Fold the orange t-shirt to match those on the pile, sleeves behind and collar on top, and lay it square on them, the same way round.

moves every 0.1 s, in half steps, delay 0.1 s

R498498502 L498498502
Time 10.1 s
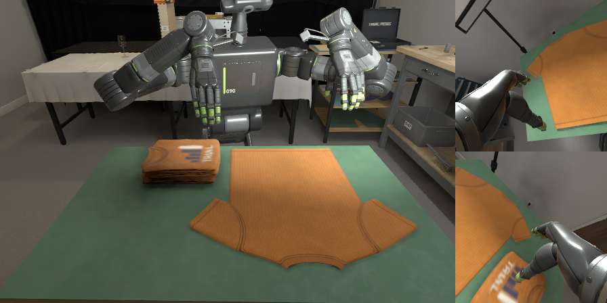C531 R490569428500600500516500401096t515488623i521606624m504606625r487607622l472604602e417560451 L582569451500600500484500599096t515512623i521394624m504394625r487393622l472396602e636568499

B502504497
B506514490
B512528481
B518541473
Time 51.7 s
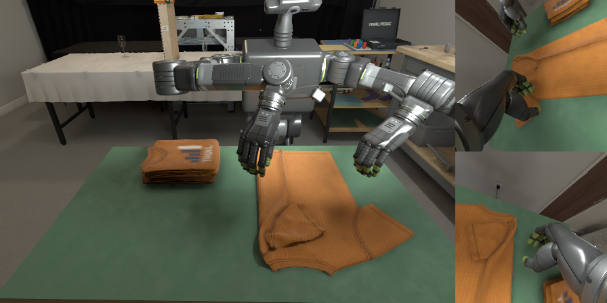C531 R522591394499600500455500411031t515524624i521570625m504570625r487571622l472572609e460549446 L592598400500600500594500535034t515478624i521429625m504429625r488428622l472426609e665572461

R529500549502460498500 L518522457500494498500
R531500551502460500500 L518524459498494498500r500501500e487502488
R533500550500460500500 L516524460498494500500t500499500i500501500m500501500
R535500552500460500500 L515522462498494500500
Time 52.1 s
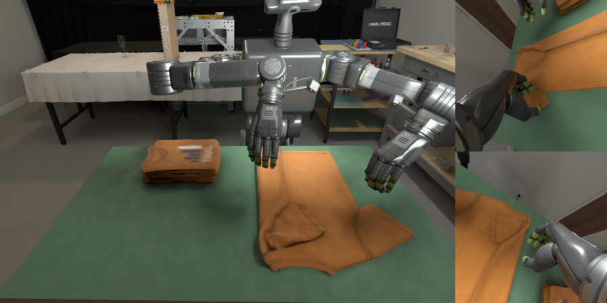C531 R528592404500600500482500402031t515524624i521570625m504570625r487571622l472572609e456550448 L596603391500600501592500539034t515478624i521429625m504429625r488428622l472426609e663573458

R537502551500460500500 L513524465500494500500
R537502551502460500500 L511524465
R539502551502460498500 L510524469500496498500
R540502553500460498500 L508522472498496498500l500501500
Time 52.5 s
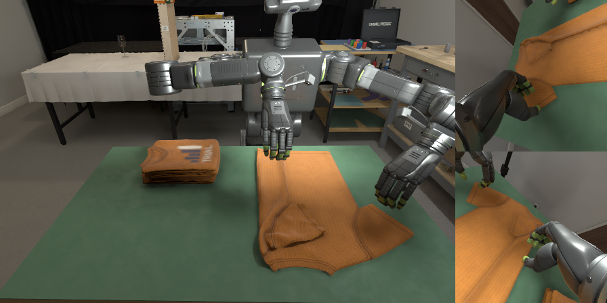C531 R536592414499600500511500401031t515524624i521570625m504570625r487571622l472572609e454550449 L599608383500600501591500542032t515477624i521430625m504430625r488429621l472426609e660575456

R539502551500462500500 L509520474498496500500
R541502551500462500500 L507520476500496500500
R541502547500462500500 L508516478
R538502545500462500500 L505514483
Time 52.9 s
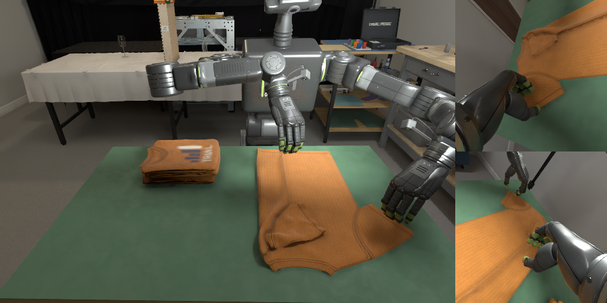C531 R544593424500600500538500408031t515524624i521570625m504570625r487571622l472572609e456551448 L601614377500600501589500545032t515477624i521430625m504430625r488429621l472427609e657577454

R538504545502464500500 L502508489498498500500
R540506545502464498500
R539510541500464498500
R539512539500466500500
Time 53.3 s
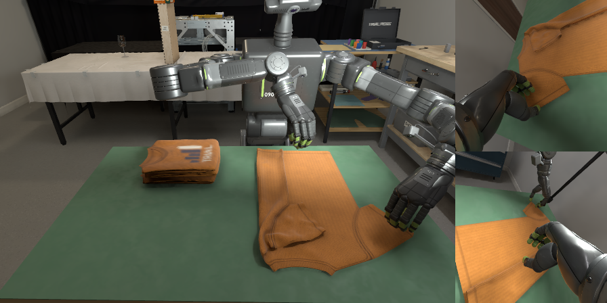C531 R553594433500600500561500421031t515524624i521570625m504570625r487571622l472572609e459553446 L602616374500600500589500546032t515477624i521430625m504430625r488429621l472427609e655578453

R539516539500466500500
R539520539500468500500
R538522537500468498500
R540522536500468498500
